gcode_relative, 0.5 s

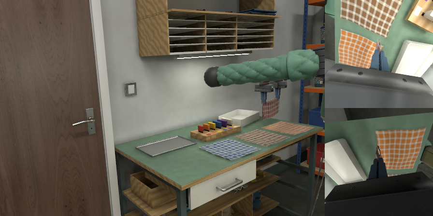R 673 -339 999, 0 0 -100, -99 -16 0, 2. L 641 -126 999, 0 0 -100, 99 16 0, 3. Base. Camera -427 1423 1346, 81 -55 -19, -57 -82 -6

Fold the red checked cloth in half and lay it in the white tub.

T1 G91 G1 X57.0 Y-18.0 Z-1.7 A-0.4 B0.2 C3.0 S0.0
T2 G91 G1 X45.8 Y-20.3 Z-2.0 A-0.2 B0.3 C3.3 S5.8
